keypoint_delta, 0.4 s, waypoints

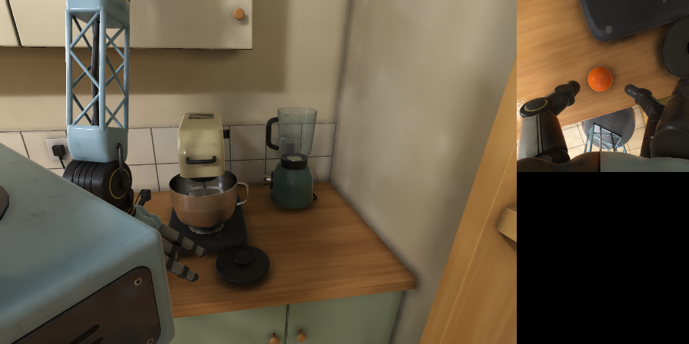R -258 475 561, 7 93 36, 98 0 -19, 80, tips 0 -53 176, 30 124 158, 0 50 178, -30 123 158. Camera 1454, 0 39 92, 100 -1 0

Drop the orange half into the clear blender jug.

R498559511t500501500i500501499m500500500r500501499
